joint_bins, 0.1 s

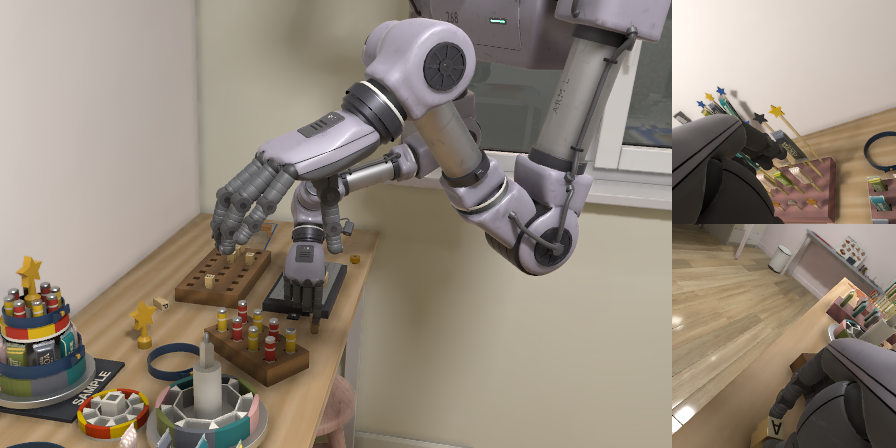R joints -25 12 101 51 -65 -80, 234 -222 42, 0 5 -100, 36 93 5, 6, tips 15 31 124, 22 61 126, 5 43 74, -11 40 66, -27 38 59. L joints 3 -5 138 -3 -94 -3, 439 260 394, 17 0 -99, -99 0 -17, 96, tips 15 12 123, 26 -105 124, 5 -106 125, -16 -106 122, -40 -102 103. Torso joints 749. Base. Camera 604 833 620, -34 -88 -33, -94 35 5

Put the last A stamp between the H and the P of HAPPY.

128 128 128 128 128 128 2 128 129 128 128 127 128 128 128 128 128 128 128 128 128 128 128 128 128 128 128 128 255 128 128 128 128 128 128 128 128 128 128 128 128 128 128 128 128 128 128 128
